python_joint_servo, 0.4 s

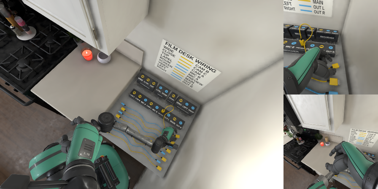R joints 133 -7 -36 70 95 -92 77, 236 198 599, -38 55 -74, 82 57 0, 16, tips 15 25 124, 15 68 125, 6 44 74, -10 40 66, -21 39 59. L joints 70 15 -72 81 12 -74 127, 669 -24 35, 48 -45 -75, -69 -73 0, 16, tips 15 -25 125, 15 -68 125, 6 -43 74, -10 -40 66, -21 -39 59. Torso joints 228. Base. Camera 354 68 1028, 25 26 -93, 85 -52 8
right.servo_j([2.326, -0.116, -0.636, 1.228, 1.656, -1.606, 1.341])
right.gripper.move(0.016)
right.move_thumb(0.015, 0.025, 0.124)
right.move_index(0.015, 0.068, 0.125)
right.move_middle(0.006, 0.044, 0.074)
right.move_ring(-0.010, 0.040, 0.066)
right.move_little(-0.021, 0.039, 0.059)
left.servo_j([1.226, 0.259, -1.257, 1.412, 0.213, -1.292, 2.209])
left.gripper.move(0.016)
left.move_thumb(0.015, -0.025, 0.125)
left.move_index(0.015, -0.068, 0.125)
left.move_middle(0.006, -0.043, 0.074)
left.move_ring(-0.010, -0.040, 0.066)
left.move_little(-0.021, -0.039, 0.059)
torso.move(0.228)
base.move(0.000, 0.000, 0.000)

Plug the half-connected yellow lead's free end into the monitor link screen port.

right.servo_j([2.328, -0.117, -0.635, 1.226, 1.657, -1.607, 1.340])
right.move_thumb(0.014, 0.024, 0.125)
left.servo_j([1.223, 0.222, -1.289, 1.330, 0.196, -1.238, 2.237])
left.move_thumb(0.015, -0.025, 0.124)
left.move_index(0.015, -0.069, 0.126)
